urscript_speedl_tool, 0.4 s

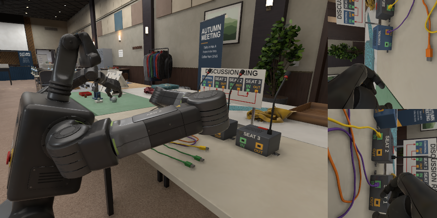R 132 276 820, 70 70 -9, 20 -7 98, 19, tips 15 23 124, 15 71 125, 7 44 74, -10 40 66, -21 39 60. L -304 204 1151, -12 75 65, -98 0 -18, 19, tips 15 -23 124, 16 -71 125, 6 -43 74, -10 -40 66, -22 -39 60. Base. Camera 365, 0 24 97, 100 0 0

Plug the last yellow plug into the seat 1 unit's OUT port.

speedl(in_tool([-0.022, -0.134, 0.095, 0.11, -0.01, 0.13]), a=5) # right
rq_move(205) # right
set_thumb([0.000, 0.000, 0.000]) # right
set_index([0.000, 0.000, 0.000]) # right
set_middle([0.000, 0.000, 0.000]) # right
set_ring([0.000, 0.000, 0.000]) # right
set_little([0.000, 0.000, 0.000]) # right
speedl(in_tool([0.000, 0.000, 0.000, 0.00, 0.00, 0.00]), a=5) # left
rq_move(205) # left
set_thumb([0.000, 0.000, 0.000]) # left
set_index([0.000, 0.000, 0.000]) # left
set_middle([0.000, 0.000, 0.000]) # left
set_ring([0.000, 0.000, 0.000]) # left
set_little([0.000, 0.000, 0.000]) # left
set_base([0.000, 0.000, 0.000])
